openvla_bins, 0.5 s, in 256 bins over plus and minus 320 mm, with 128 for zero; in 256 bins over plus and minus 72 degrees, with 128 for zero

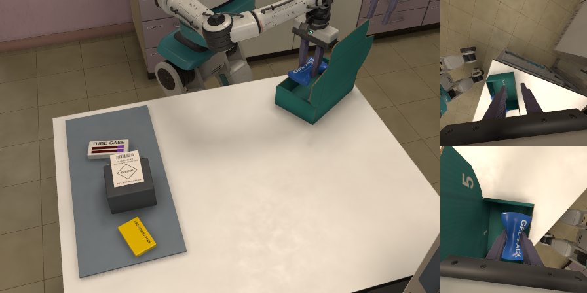R 276 -241 1485, -1 68 73, -72 -51 47, 38. L 481 -394 1439, -17 80 58, 74 49 -46, 40. Base. Camera 1030, 0 -68 -73

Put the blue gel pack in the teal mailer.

138 126 130 128 126 127 73 128 128 128 128 128 128 80 128 128 128
